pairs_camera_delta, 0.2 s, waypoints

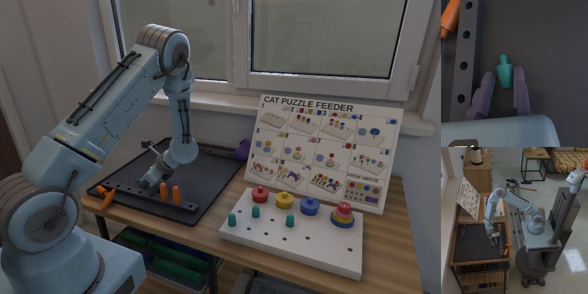R -249 108 965, -70 54 47, 25 -43 87, 30. Base. Camera 532, -3 -90 -44

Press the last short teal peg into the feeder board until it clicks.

position x=+0 y=+1 z=+1 rotation rx=+0.2 ry=-0.8 rz=-0.2 grip=-30 | base forward=+0 left=+0 turn_left=+0.0
